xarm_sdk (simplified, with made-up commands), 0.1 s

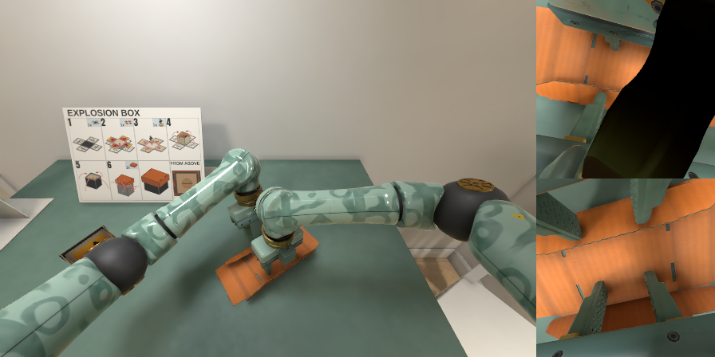R 430 -25 814, 0 0 -100, 55 -83 0, 45. L 493 16 831, -28 -19 -94, -57 82 0, 45. Base. Camera 171 -1 1327, 75 -1 -66, -1 -100 0
right.set_servo_cartesian([430.2, -25.0, 813.7, 179.8, -0.2, 33.6])
right.set_gripper_position(345)
left.set_servo_cartesian([493.1, 16.1, 830.8, 179.9, -20.0, -145.5])
left.set_gripper_position(348)
base.move(0.0, 0.0, 0.0)

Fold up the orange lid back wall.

right.set_servo_cartesian([431.8, -24.3, 804.3, 179.6, -0.5, 33.5])
right.set_gripper_position(348)
left.set_servo_cartesian([490.2, 13.4, 824.0, 179.7, -22.1, -145.4])
base.move(-0.1, 0.0, 0.0)
